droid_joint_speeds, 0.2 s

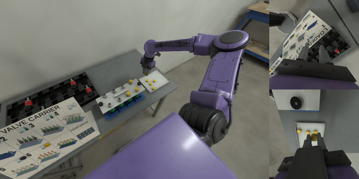R joints 135 62 28 99 -48 -78 -59, 493 -390 138, 0 5 -100, 98 22 1, 23. L joints 138 74 59 98 -27 -131 15, 461 420 330, 0 0 -100, 83 56 0, 36. Torso joints 824. Base. Head -33 56. Camera 110 -39 668, 47 -30 -83, -54 -84 0

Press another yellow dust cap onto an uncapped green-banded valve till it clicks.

[0.01, -0.46, 0.31, 0.28, 0.22, -0.03, 0.04, 1.00, 0.01, 0.00, 0.00, 0.00, 0.01, -0.01, 0.01, 0.61, -0.001, 0.000, 0.000, 0.00, 0.00, 0.00]
